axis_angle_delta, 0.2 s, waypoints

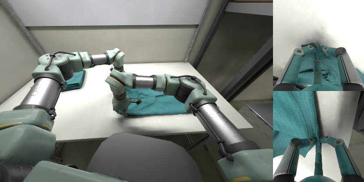R 377 147 39, 0 0 -100, -91 42 0, 3, tips 0 -10 142, 8 5 143, -7 4 143. L 589 224 38, 0 1 -100, 100 -4 0, 1, tips 0 12 144, 6 -5 142, -4 -6 141. Base. Camera 107 17 501, 70 13 -70, 19 -98 0

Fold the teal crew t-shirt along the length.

right position: -0.3 1.0 2.9; gripper: 2.3; thumb: 0.0 2.1 -1.4; index: -2.9 -1.6 -2.5; middle: 2.8 -1.7 -2.6
left position: -0.3 1.0 2.9; rotation: 0.22 0.78 -0.58 0.1; gripper: 2.4; thumb: 0.0 -2.5 -1.6; index: -2.6 1.6 -2.4; middle: 2.4 1.8 -2.3
base: 0.0 0.0 0.0
